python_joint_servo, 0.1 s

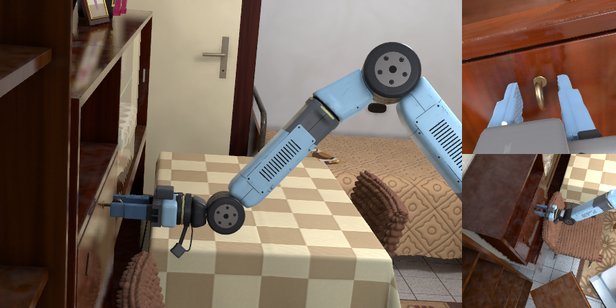R joints -12 41 28 105 -14 -50 -8, 856 504 1045, 70 71 0, 71 -70 -2, 40. Camera -205 1377 1554, 63 -73 -27, -73 -67 8
arm.servo_j([-0.203, 0.718, 0.496, 1.834, -0.249, -0.871, -0.139])
arm.gripper.move(0.040)

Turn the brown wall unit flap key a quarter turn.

arm.servo_j([-0.179, 0.681, 0.500, 1.914, -0.254, -0.914, -0.133])
